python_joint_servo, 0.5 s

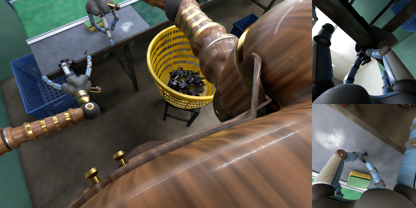R joints 27 76 -74 64 71 -99 -42, 844 -212 790, -4 1 -100, 25 97 0, 27, tips 0 -24 179, 146 0 158, 0 23 178, -145 0 158. L joints 37 66 -126 113 -39 -91 110, 732 73 764, 100 0 0, 0 0 -100, 18, tips 0 20 177, 116 0 177, 0 -18 178, -116 0 177. Torso joints 158. Camera 87 -34 1379, 34 -23 -91, -56 -83 0
right.servo_j([0.477, 1.319, -1.286, 1.113, 1.245, -1.735, -0.739])
right.gripper.move(0.027)
right.move_thumb(0.000, -0.024, 0.179)
right.move_index(0.146, 0.000, 0.158)
right.move_middle(0.000, 0.023, 0.178)
right.move_ring(-0.145, 0.000, 0.158)
left.servo_j([0.646, 1.149, -2.201, 1.966, -0.673, -1.581, 1.914])
left.gripper.move(0.018)
left.move_thumb(0.000, 0.020, 0.177)
left.move_index(0.116, 0.000, 0.177)
left.move_middle(0.000, -0.018, 0.178)
left.move_ring(-0.116, 0.000, 0.177)
torso.move(0.158)

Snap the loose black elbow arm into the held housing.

right.servo_j([0.475, 1.295, -1.293, 1.108, 1.225, -1.713, -0.744])
right.gripper.move(0.028)
right.move_thumb(0.000, -0.023, 0.179)
right.move_ring(-0.146, 0.000, 0.157)
left.servo_j([0.646, 1.149, -2.201, 1.966, -0.672, -1.580, 1.915])
left.gripper.move(0.004)
left.move_thumb(0.000, -0.002, 0.164)
left.move_middle(0.000, 0.016, 0.154)
left.move_ring(-0.115, 0.000, 0.177)
